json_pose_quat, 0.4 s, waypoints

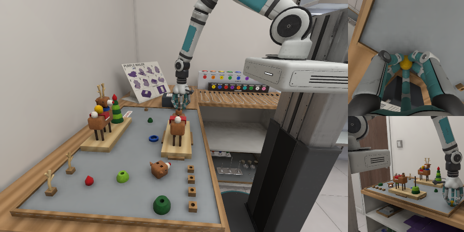R 447 -289 908, 0 0 -100, 96 -28 0, 26, tips 0 -21 147, 20 -6 147, 13 17 148, -12 17 148, -20 -7 148. Base. Camera 444 677 1249, 4 -92 -39, -100 -6 3
{"arm": {"position": [0.447, -0.289, 0.908], "rotation": [0.001, 0.801, 0.598, 0.000], "gripper": 0.026, "thumb": [0.000, -0.021, 0.147], "index": [0.020, -0.006, 0.147], "middle": [0.013, 0.017, 0.148], "ring": [-0.012, 0.017, 0.148], "little": [-0.020, -0.007, 0.148]}, "base": [0.000, 0.000, 0.000]}

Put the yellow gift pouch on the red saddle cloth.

{"arm": {"position": [0.447, -0.289, 0.962], "gripper": 0.008, "thumb": [0.000, -0.010, 0.141], "index": [0.005, -0.002, 0.138], "middle": [0.003, 0.004, 0.138], "ring": [-0.002, 0.003, 0.138], "little": [-0.005, -0.002, 0.138]}}
